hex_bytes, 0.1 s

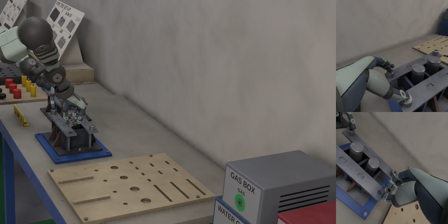R -287 652 1723, -20 98 6, 87 15 48, 15, tips 13 24 104, 20 53 105, 5 51 105, -9 36 47. L -350 665 1924, 31 76 -57, -91 6 -41, 67, tips 13 0 105, 20 -79 105, 6 -79 105, -8 -34 55. Base. Camera 1645, 2 33 94, 100 -7 0

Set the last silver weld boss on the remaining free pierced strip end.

80680583780F7FE802FF6800800800800800800800800800800800800800800800800800800295800800800800800800800800800800800800800800800
